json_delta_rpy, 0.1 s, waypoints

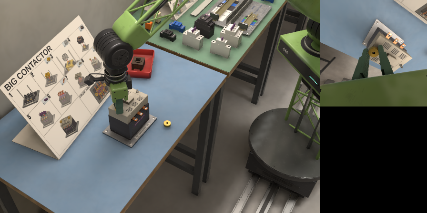R 983 161 129, 1 0 -100, -6 -100 0, 24. Base. Camera 1154 1017 1024, -24 -66 -71, -94 34 1

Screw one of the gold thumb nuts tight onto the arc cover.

{"arm": {"position": {"x": -2.1, "y": -0.2, "z": -0.4}, "rotation": {"roll": 0.1, "pitch": 0.5, "yaw": -21.0}, "grip": 0.12}, "base": {"forward": -0.1, "left": -0.2, "turn_left": 0.0}}
